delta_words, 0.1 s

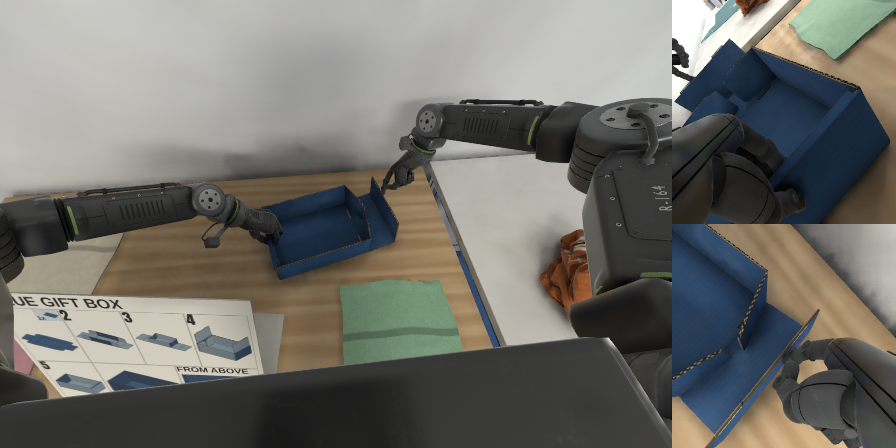R 165 523 423, 0 76 -65, -40 59 70, 0, tips 28 66 79, 25 95 101, 4 34 54, -8 32 50, -18 31 46. L -173 585 321, -1 100 0, -99 -1 -16, 3, tips 13 -32 104, 18 -48 105, 3 -47 105, -10 -45 101, -22 -43 91. Base. Head -6 57. Camera 648, 0 84 54, 100 0 0

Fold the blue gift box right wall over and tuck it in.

R left 1 down 14 away 6 tipaway 0t499500501i500501499m500500500r500500500l500500501 L left 1 down 5 tipaway 0 close 3t498466480i498523488m501508496r500503499l500501500 B500500500
